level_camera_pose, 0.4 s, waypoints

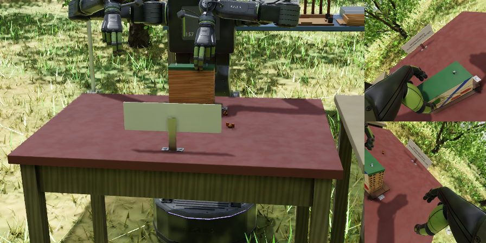R -253 396 2002, 0 100 0, 7 0 -100, 69, tips 15 5 124, 23 89 126, 6 89 125, -10 40 66, -21 39 60. L 59 443 1945, -3 100 3, 15 -3 99, 69, tips 15 -5 125, 24 -89 125, 7 -89 125, -10 -41 64, -22 -40 58. Base. Camera 616, -1 32 95, 100 2 0
R437599751500600500507500400069t500500500i500500500m500500500r500500500l500500500 L515611736497600503515497599069t500500500i500500500m500500500r500500500l500500500 B500500500

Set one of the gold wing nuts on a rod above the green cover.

R437599751500600500507500400070r500500499l501500500 L518600733497600503514497599069t500501500r500500501l501500501 B501500500
